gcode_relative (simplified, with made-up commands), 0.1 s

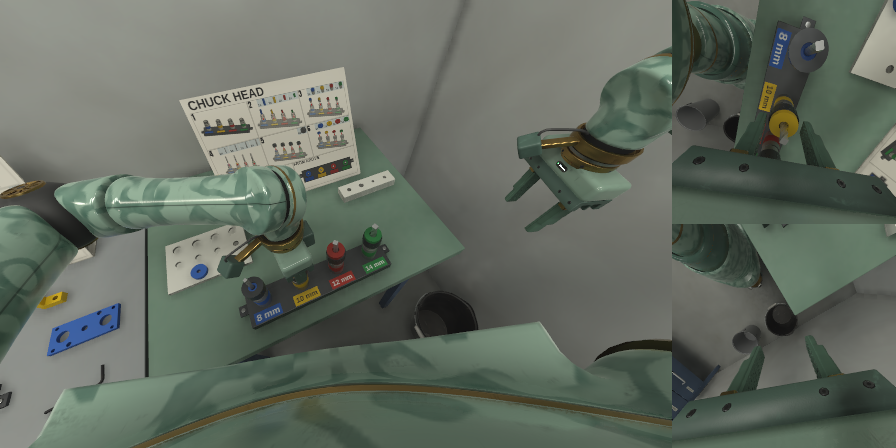R 321 -378 215, 0 0 -100, 100 -1 0, 58. L 305 51 123, 0 0 -100, 93 38 0, 48. Base. Camera 122 -9 542, 54 -7 -84, -12 -99 0

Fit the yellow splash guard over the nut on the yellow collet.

T2 G91 G1 X0.1 Y-0.1 Z1.2
